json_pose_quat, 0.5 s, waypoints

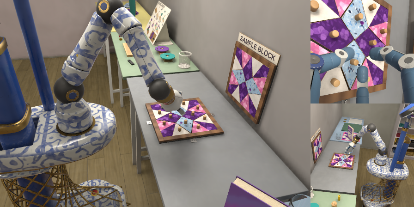R 494 -52 108, 50 52 -69, 87 -36 34, 26, tips 0 -21 147, 17 10 146, -18 11 147. Base. Camera 166 -861 685, 23 81 -55, 97 -26 2
{"arm": {"position": [0.494, -0.052, 0.108], "rotation": [0.062, -0.729, -0.561, -0.388], "gripper": 0.026, "thumb": [0.000, -0.021, 0.147], "index": [0.017, 0.010, 0.146], "middle": [-0.018, 0.011, 0.147]}, "base": [0.000, 0.000, 0.000]}

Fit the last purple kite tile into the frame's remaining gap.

{"arm": {"position": [0.511, -0.117, 0.126], "rotation": [-0.009, -0.813, -0.434, -0.388], "thumb": [0.000, -0.022, 0.147], "index": [0.018, 0.011, 0.147]}}
